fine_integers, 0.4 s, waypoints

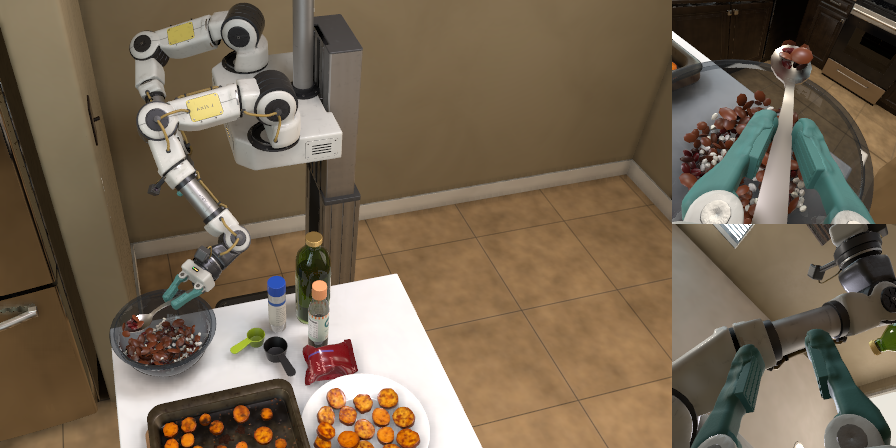R 310 211 217, 8 97 23, -45 24 -86, 30. L 365 511 140, 81 54 -22, 56 -83 1, 10. Camera 370 1631 1346, -23 -70 -67, -96 28 3
31044,21110,21729,-12895,3823,3414,3000,36488,51069,13954,-21086,-6544,-16941,984

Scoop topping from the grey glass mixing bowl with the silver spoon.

30955,21109,21728,-12881,3846,3449,3000,36540,51173,13829,-21142,-6506,-16949,14
